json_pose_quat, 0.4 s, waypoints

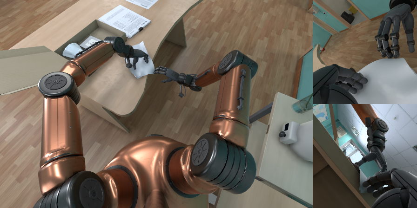R 536 -168 711, 47 65 -60, 35 48 80, 67, tips 12 0 105, 18 79 105, 3 79 105, -10 80 102. L 609 -80 762, 1 -1 -100, -36 93 -2, 66, tips 13 0 104, 17 -79 105, 3 -79 106, -11 -79 102. Camera 40 -16 1401, 43 -12 -90, -26 -97 0
{"right": {"position": [0.536, -0.168, 0.711], "rotation": [0.140, 0.277, 0.850, 0.425], "gripper": 0.067, "thumb": [0.012, 0.000, 0.105], "index": [0.018, 0.079, 0.105], "middle": [0.003, 0.079, 0.105], "ring": [-0.010, 0.080, 0.102]}, "left": {"position": [0.609, -0.080, 0.762], "rotation": [0.005, -0.183, 0.983, -0.008], "gripper": 0.066, "thumb": [0.013, 0.000, 0.104], "index": [0.017, -0.079, 0.105], "middle": [0.003, -0.079, 0.106], "ring": [-0.011, -0.079, 0.102]}}

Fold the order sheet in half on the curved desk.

{"right": {"position": [0.539, -0.164, 0.704], "rotation": [0.143, 0.276, 0.843, 0.439], "gripper": 0.066, "thumb": [0.013, 0.000, 0.105], "ring": [-0.010, 0.079, 0.102]}, "left": {"position": [0.610, -0.079, 0.759], "thumb": [0.013, 0.001, 0.105], "ring": [-0.010, -0.079, 0.102]}}
